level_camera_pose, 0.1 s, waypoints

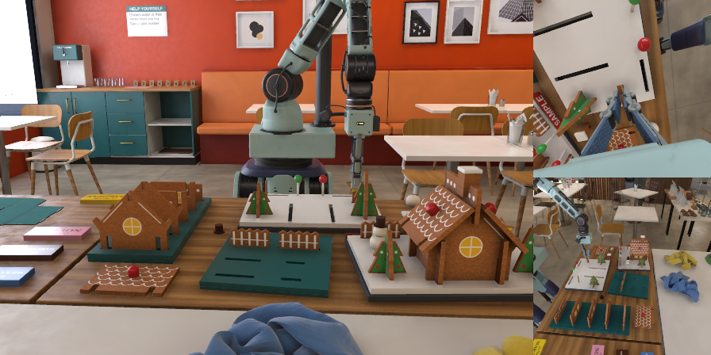R 225 300 1173, 0 100 0, 8 0 100, 7. Base. Camera 382, 0 24 97, 100 1 0
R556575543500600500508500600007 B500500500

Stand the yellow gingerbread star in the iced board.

R556578543500600500508500600000
